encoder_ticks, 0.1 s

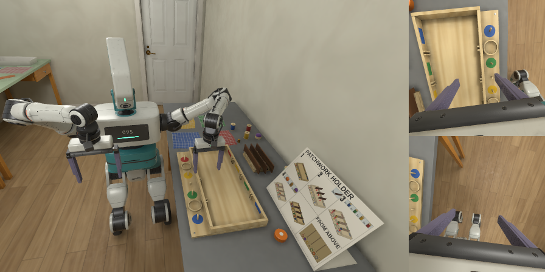R joints 135 22 -105 83 -50 98 -121, 430 -95 225, 0 0 -100, 0 -100 0, 128. L joints -16 122 30 109 123 -89 31, 380 352 140, 0 -1 -100, -1 -100 1, 106. Torso joints 214. Base. Camera 1092 82 803, -80 27 -53, 28 96 7
3579,2299,850,2997,1482,3163,667,128,1865,3441,2393,3285,3448,1032,2406,106,214,0,0,2048

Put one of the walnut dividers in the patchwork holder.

3579,2299,849,2997,1482,3163,667,128,1938,3355,2339,3296,3392,970,2363,96,214,0,0,2048
